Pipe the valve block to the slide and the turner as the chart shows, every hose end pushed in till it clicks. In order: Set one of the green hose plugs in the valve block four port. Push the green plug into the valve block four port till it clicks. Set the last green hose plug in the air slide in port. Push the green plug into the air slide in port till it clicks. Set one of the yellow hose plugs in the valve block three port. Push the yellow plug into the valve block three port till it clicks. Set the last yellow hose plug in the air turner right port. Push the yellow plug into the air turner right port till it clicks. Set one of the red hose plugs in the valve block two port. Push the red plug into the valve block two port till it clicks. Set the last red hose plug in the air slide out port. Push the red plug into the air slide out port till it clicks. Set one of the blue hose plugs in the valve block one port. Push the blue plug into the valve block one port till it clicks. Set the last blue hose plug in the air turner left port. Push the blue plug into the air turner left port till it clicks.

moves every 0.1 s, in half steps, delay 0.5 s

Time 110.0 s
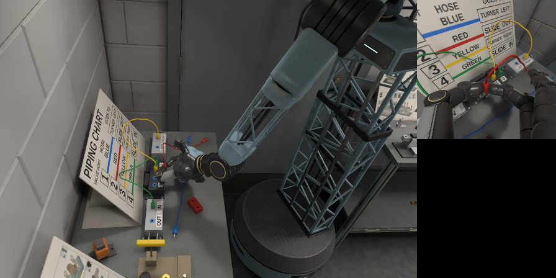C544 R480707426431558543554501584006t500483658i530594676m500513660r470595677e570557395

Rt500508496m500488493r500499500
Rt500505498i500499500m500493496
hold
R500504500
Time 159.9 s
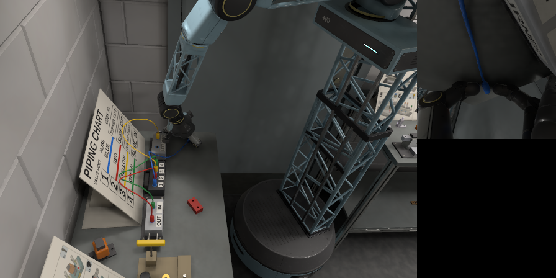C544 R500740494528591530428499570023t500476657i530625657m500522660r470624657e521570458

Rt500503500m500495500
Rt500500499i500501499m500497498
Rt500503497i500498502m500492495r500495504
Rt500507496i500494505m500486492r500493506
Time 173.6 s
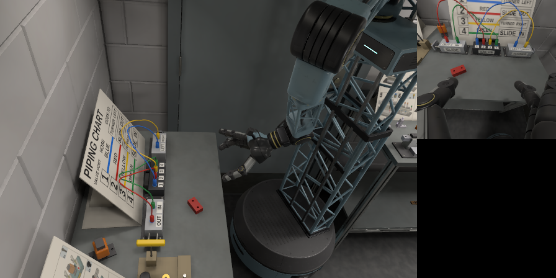C544 R536710440418557494493499600127t500424676i530624657m500574679r470624657e567568397

hold
hold
hold
hold
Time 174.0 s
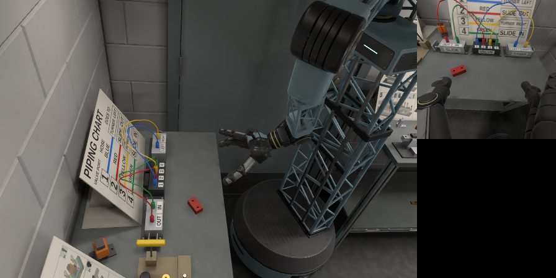C544 R536710440418557494493499600153t500410676i530624657m500589678r470624657e567568397

hold
hold
hold
hold
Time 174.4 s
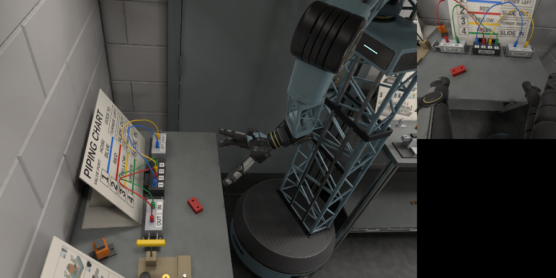C544 R536710440418557494493499600153t500407676i530624657m500590678r470624657e567568397

hold
hold
hold
hold
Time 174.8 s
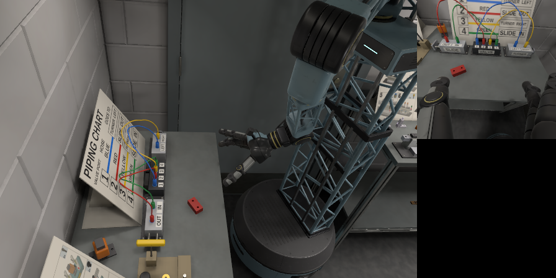C544 R536710440418557494493499600153t500407676i530624657m500590678r470624657e567568397

hold
hold
hold
hold
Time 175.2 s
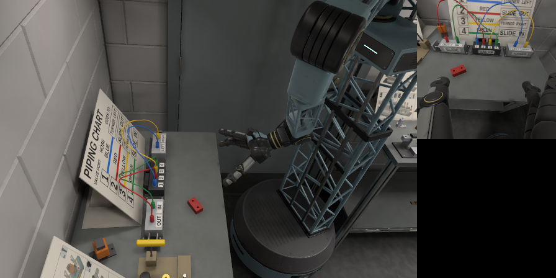C544 R536710440418557494493499600153t500407676i530624657m500590678r470624657e567568397

done
